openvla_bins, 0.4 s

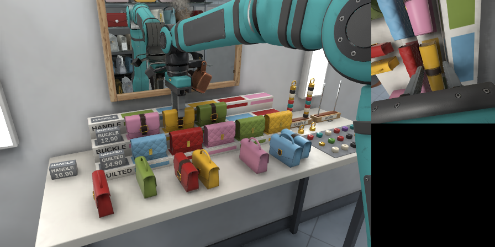R -24 -42 829, 1 91 41, -39 -37 84, 42. Base. Camera 436, -1 -92 -40

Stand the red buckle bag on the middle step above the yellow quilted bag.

131 109 98 127 59 98 98 128 128 128
